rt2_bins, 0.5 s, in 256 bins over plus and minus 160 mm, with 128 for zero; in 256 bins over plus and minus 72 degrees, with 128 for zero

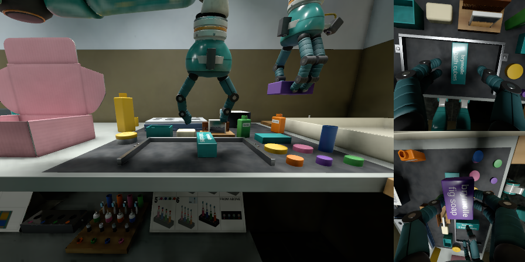R 519 -227 158, 12 -3 -99, -99 -5 -12, 47, tips 0 -33 145, 12 32 147, -12 32 147. L 493 -21 83, 27 2 -96, 3 -100 -1, 67, tips 0 43 146, 12 -41 147, -12 -42 147. Base. Head 0 12. Camera 182 0 111, 98 0 -20, 0 -100 0

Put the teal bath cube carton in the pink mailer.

0 112 127 129 128 129 124 189 128 128 128 128 128 128 128 128 128 128 128 128 128 128 128 118 128 128 128 128 128 128 128 128 128 128 128 128 128 128
